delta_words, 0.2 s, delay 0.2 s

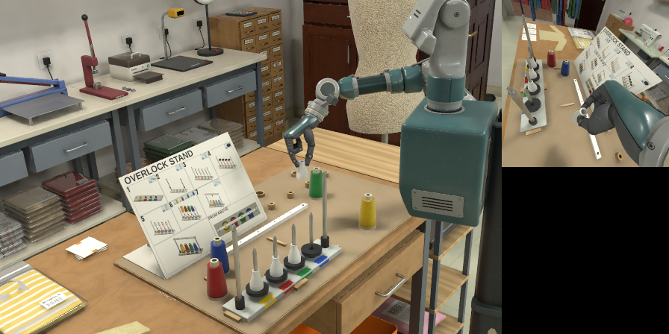R 106 709 1630, 6 94 -33, -98 -1 -19, 5, tips 15 31 124, 16 59 125, 7 45 63, -10 43 56, -22 41 51. Base. Camera 941, -2 40 92, 100 6 0

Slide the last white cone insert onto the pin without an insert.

R left 5 up 3 near 93 ccw 18 close 5t501514496i502487495m500500500r500500500l501499501 B500500500
